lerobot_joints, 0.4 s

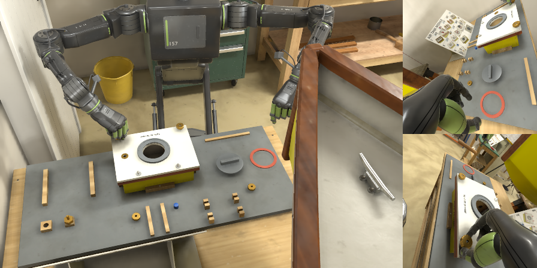R joints 91 63 -92 93 117 -62 -48, 485 -262 132, -1 0 -100, 32 95 -1, 10, tips 14 29 124, 15 63 126, 7 44 70, -10 40 62, -21 40 56. L joints 110 69 -106 99 110 -56 -21, 497 295 191, 1 0 -100, -68 73 -1, 22, tips 15 -21 124, 15 -73 125, 7 -43 74, -10 -40 66, -21 -39 60. Torso joints 376. Base. Camera 1475 -74 1095, -71 7 -70, 10 100 1
{"right_j1.pos": 90.8, "right_j2.pos": 63.1, "right_j3.pos": -92.2, "right_j4.pos": 93.0, "right_j5.pos": 117.1, "right_j6.pos": -62.3, "right_j7.pos": -48.5, "right_grip.pos": 10, "right_thumb_x.pos": 14.0, "right_thumb_y.pos": 29.0, "right_thumb_z.pos": 124.2, "right_index_x.pos": 15.3, "right_index_y.pos": 63.1, "right_index_z.pos": 125.6, "right_middle_x.pos": 6.5, "right_middle_y.pos": 44.0, "right_middle_z.pos": 70.3, "right_ring_x.pos": -9.7, "right_ring_y.pos": 40.3, "right_ring_z.pos": 61.8, "right_little_x.pos": -20.8, "right_little_y.pos": 40.0, "right_little_z.pos": 55.6, "left_j1.pos": 109.7, "left_j2.pos": 68.6, "left_j3.pos": -105.5, "left_j4.pos": 98.6, "left_j5.pos": 110.0, "left_j6.pos": -56.3, "left_j7.pos": -21.3, "left_grip.pos": 23, "left_thumb_x.pos": 15.3, "left_thumb_y.pos": -20.9, "left_thumb_z.pos": 124.3, "left_index_x.pos": 14.9, "left_index_y.pos": -73.1, "left_index_z.pos": 125.4, "left_middle_x.pos": 6.7, "left_middle_y.pos": -43.0, "left_middle_z.pos": 74.3, "left_ring_x.pos": -9.7, "left_ring_y.pos": -40.1, "left_ring_z.pos": 66.1, "left_little_x.pos": -21.0, "left_little_y.pos": -39.4, "left_little_z.pos": 59.8, "t1.pos": 376.4, "forward.pos": 0.0, "left.pos": 0.0, "turn_left.pos": 0.0}

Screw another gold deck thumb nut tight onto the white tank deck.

{"right_j1.pos": 97.7, "right_j2.pos": 69.5, "right_j3.pos": -100.3, "right_j4.pos": 110.3, "right_j5.pos": 86.2, "right_j6.pos": -49.4, "right_j7.pos": 9.3, "right_grip.pos": 0, "right_thumb_x.pos": 17.1, "right_thumb_y.pos": 41.9, "right_thumb_z.pos": 121.2, "right_index_x.pos": 17.4, "right_index_y.pos": 49.8, "right_index_z.pos": 121.4, "right_middle_x.pos": 6.6, "right_middle_y.pos": 44.1, "right_middle_z.pos": 65.5, "right_ring_x.pos": -9.6, "right_ring_y.pos": 41.2, "right_ring_z.pos": 57.1, "right_little_x.pos": -21.1, "right_little_y.pos": 40.8, "right_little_z.pos": 52.3, "left_j1.pos": 109.8, "left_j2.pos": 68.5, "left_j3.pos": -105.5, "left_j4.pos": 98.6, "left_j5.pos": 110.0, "left_j6.pos": -56.3, "left_j7.pos": -21.3, "left_grip.pos": 23, "left_thumb_x.pos": 15.0, "left_thumb_y.pos": -20.2, "left_thumb_z.pos": 124.3, "left_index_x.pos": 14.9, "left_index_y.pos": -72.8, "left_index_z.pos": 125.4, "left_middle_x.pos": 6.6, "left_middle_y.pos": -43.1, "left_middle_z.pos": 74.5, "left_ring_x.pos": -9.7, "left_ring_y.pos": -40.6, "left_ring_z.pos": 65.5, "left_little_x.pos": -20.8, "left_little_y.pos": -39.4, "left_little_z.pos": 59.9, "t1.pos": 375.9, "forward.pos": 0.0, "left.pos": 0.0, "turn_left.pos": 0.0}
